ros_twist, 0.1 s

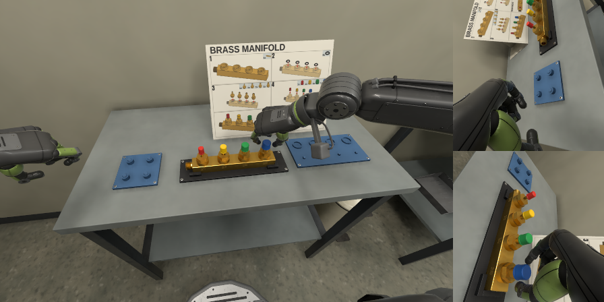R 458 -167 976, 32 -12 -94, 34 94 0, 19, tips 15 23 124, 15 69 125, 7 44 65, -10 42 58, -22 41 53. L 388 327 1021, 32 19 -93, -50 86 1, 22, tips 17 -21 106, 17 -73 107, 6 -43 74, -10 -40 66, -21 -39 60. Base. Head -7 47. Camera 100 -9 1347, 67 -8 -74, -12 -99 0

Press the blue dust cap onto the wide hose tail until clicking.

right_twist: {linear: {x: 0.007, y: -0.005, z: 0.061}, angular: {x: 0.00, y: 0.00, z: 0.00}}
right_gripper: {position: 0.019}
right_thumb: {thumb_x: 0.000, thumb_y: 0.000, thumb_z: 0.000}
right_index: {index_x: 0.000, index_y: 0.000, index_z: 0.000}
right_middle: {middle_x: 0.000, middle_y: 0.000, middle_z: 0.030}
right_ring: {ring_x: 0.000, ring_y: 0.010, ring_z: 0.036}
right_little: {little_x: 0.000, little_y: 0.000, little_z: 0.000}
left_twist: {linear: {x: 0.000, y: 0.000, z: 0.000}, angular: {x: 0.00, y: 0.00, z: 0.00}}
left_gripper: {position: 0.022}
left_thumb: {thumb_x: 0.000, thumb_y: 0.000, thumb_z: 0.000}
left_index: {index_x: 0.000, index_y: 0.000, index_z: 0.000}
left_middle: {middle_x: 0.000, middle_y: 0.000, middle_z: 0.000}
left_ring: {ring_x: 0.000, ring_y: 0.000, ring_z: 0.000}
left_little: {little_x: 0.000, little_y: 0.000, little_z: 0.000}
cmd_vel: {linear: {x: 0.000, y: 0.000}, angular: {z: 0.00}}
head: {pan: 0.00, tilt: 0.00}
